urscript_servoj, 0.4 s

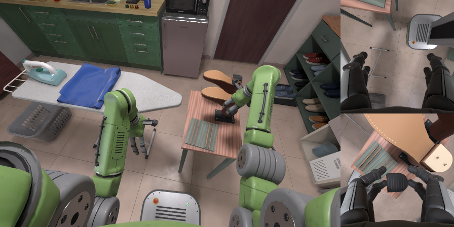R joints 13 -6 86 29 53 -124 88, 573 -270 221, 19 12 -97, 56 -83 0, 46, tips 18 -31 147, 18 31 147, -18 32 147, -18 -32 147. L joints -3 -58 96 81 119 158 119, 362 151 226, 3 -13 -99, -100 -2 -3, 126, tips 18 74 147, 18 -74 147, -18 -74 147, -18 74 147. Torso joints 734. Base. Camera 104 6 809, 56 5 -83, 9 -100 0
servoj([0.2284, -0.0970, 1.4990, 0.5045, 0.9242, -2.1669, 1.5440]) # right
rq_move(161) # right
set_thumb([0.018, -0.031, 0.147]) # right
set_index([0.018, 0.031, 0.147]) # right
set_middle([-0.018, 0.032, 0.147]) # right
set_ring([-0.018, -0.032, 0.147]) # right
servoj([-0.0504, -1.0133, 1.6675, 1.4215, 2.0794, 2.7645, 2.0728]) # left
rq_move(0) # left
set_thumb([0.018, 0.074, 0.147]) # left
set_index([0.018, -0.074, 0.147]) # left
set_middle([-0.018, -0.074, 0.147]) # left
set_ring([-0.018, 0.074, 0.147]) # left
set_torso([0.734])
set_base([0.000, 0.000, 0.0000])

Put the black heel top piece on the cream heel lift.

servoj([0.2392, 0.0808, 1.4323, 0.3958, 0.7779, -2.0843, 1.9447]) # right
set_middle([-0.018, 0.022, 0.145]) # right
set_ring([-0.018, -0.022, 0.145]) # right
servoj([-0.0505, -1.0112, 1.6619, 1.4240, 2.0816, 2.7623, 2.0749]) # left
set_torso([0.735])
set_base([0.000, 0.000, 0.0001])
